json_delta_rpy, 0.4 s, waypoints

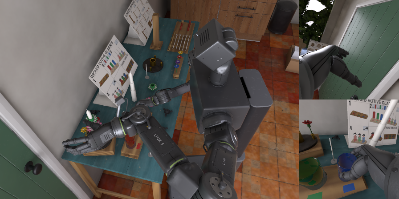R 387 -227 889, 43 36 -83, 64 -77 0, 49, tips 13 9 104, 18 70 105, 3 70 105, -11 65 102, -23 66 92. L 541 234 1450, 91 -33 -26, -39 -90 -21, 81, tips 13 10 103, 18 -89 104, 3 -89 105, -11 -90 102, -24 -88 86. Base. Camera 301 610 2066, 1 -62 -78, -100 4 -5

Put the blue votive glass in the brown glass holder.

{"right": {"position": {"x": -0.1, "y": -0.1, "z": -0.9}, "grip": 0.68, "thumb": {"thumb_x": 0.2, "thumb_y": -2.7, "thumb_z": 0.2}, "index": {"index_x": 0.2, "index_y": 2.6, "index_z": 0.1}, "middle": {"middle_x": 0.1, "middle_y": 4.2, "middle_z": 0.1}, "ring": {"ring_x": 0.0, "ring_y": 3.0, "ring_z": 0.0}, "little": {"little_x": 0.0, "little_y": 3.1, "little_z": 0.0}}, "left": {"position": {"x": -0.3, "y": 0.0, "z": 0.1}, "rotation": {"roll": 0.0, "pitch": -0.1, "yaw": 0.0}}}
